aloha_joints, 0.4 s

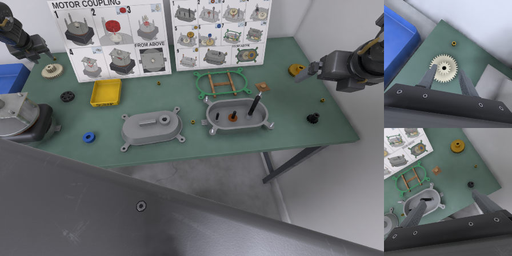R joints 127 34 -118 128 -64 -10 -4, 529 -219 255, 50 5 -86, 9 -100 0, 110. L joints 92 62 -121 42 -45 7 -56, 558 809 83, 35 34 -87, 70 -71 0, 52. Torso joints 762. Base. Head 16 60. Camera 114 18 591, 48 14 -87, 27 -96 0
[1.614, 1.086, -2.118, 0.725, -0.783, 0.124, -0.976, 0.48, 2.220, 0.585, -2.066, 2.240, -1.119, -0.178, -0.067, 1.00, 0.762, 0.000, 0.000, 0.000, 0.274, 1.046]

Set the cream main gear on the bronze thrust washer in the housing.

[1.466, 1.002, -2.119, 0.530, -0.700, 0.247, -0.960, 0.48, 2.221, 0.585, -2.066, 2.243, -1.119, -0.179, -0.065, 1.00, 0.762, 0.000, 0.000, 0.000, 0.274, 1.046]
